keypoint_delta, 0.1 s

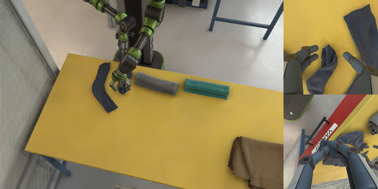R -180 1466 1117, -8 89 -44, 54 -33 -77, 0, tips 0 -7 146, 12 5 147, -12 5 148. L -177 1475 835, 1 98 -19, -100 0 -8, 59, tips 0 39 145, 12 -38 147, -12 -38 146. Base. Camera 2328, -3 88 47, 100 3 0

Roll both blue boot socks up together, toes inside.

R500500500498501504503498497t500519490i500486493m500483492 L500505500496500502505499503t500500500i500500500m500500500 B500500500
